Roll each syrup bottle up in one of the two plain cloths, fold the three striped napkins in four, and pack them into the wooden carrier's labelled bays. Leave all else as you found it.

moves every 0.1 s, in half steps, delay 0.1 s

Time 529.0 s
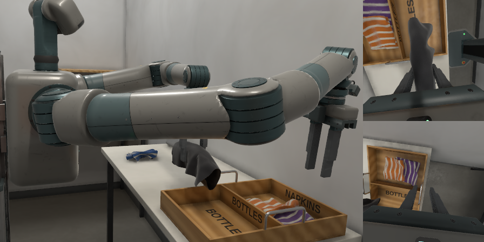C509 R588565460496600508538509408042e531520398 L515578523500600500408500461057e484511602

L520502416e532496419
L522504417e530498419
L521504419e525498422
L522506423e522502425
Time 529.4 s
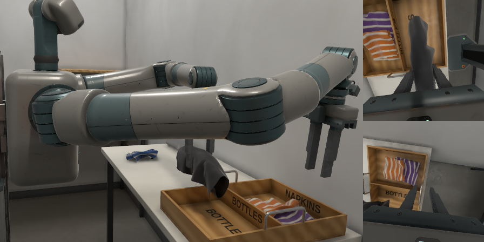C509 R588565459496600508538509408042e531520398 L520579509500600501408500461057e489511588

L521508427
L520512433
L518516439
L517524442
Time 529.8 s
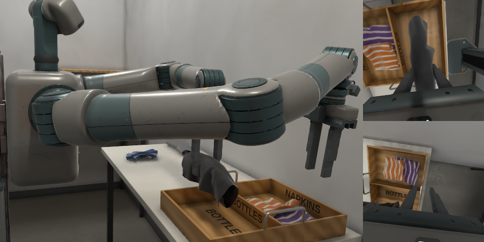C509 R588565459496600508538509408042e531520398 L524582497500600501408500461057e493513575

L516532446
L512534456
L509530465
L506518479
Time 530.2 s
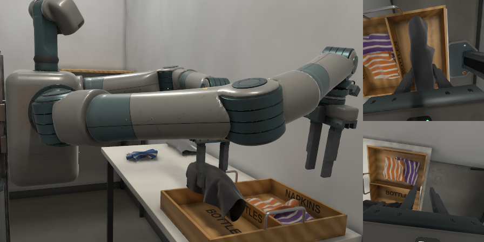C509 R588565459496600508538509408042e531520398 L527587489500600501408500461057e495517567

hold
hold
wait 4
L495498503
hold
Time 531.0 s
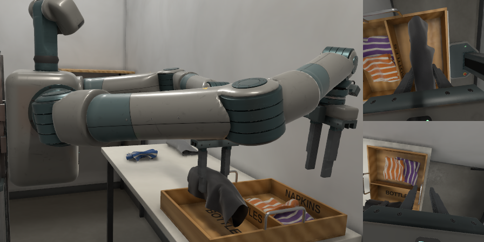C509 R588565459496600508538509408042e531520398 L527589487500600500408501461057e495518566

hold
L498496501
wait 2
L498508501
L498518501
